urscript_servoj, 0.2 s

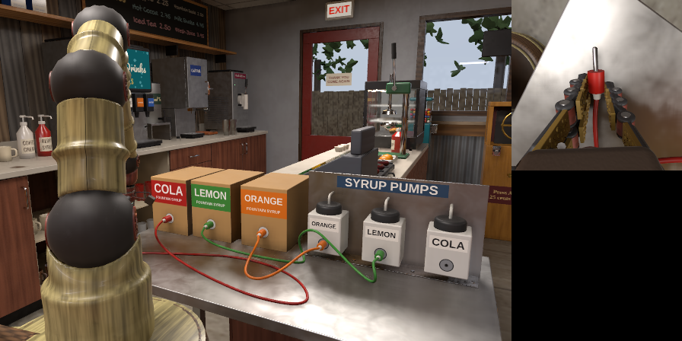R joints -32 19 30 93 9 37 -89, 491 322 822, -5 9 -100, 91 41 -1, 20. Torso joints 148. Base. Camera -417 -403 1264, 94 31 -18, 31 -95 -1
servoj([-0.5613, 0.3361, 0.5302, 1.6219, 0.1617, 0.6485, -1.5567])
rq_move(217)
set_torso([0.148])
set_base([0.000, 0.000, 0.0000])

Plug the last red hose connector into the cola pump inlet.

servoj([-0.5608, 0.3163, 0.5242, 1.6304, 0.1618, 0.6590, -1.5574])
rq_move(255)
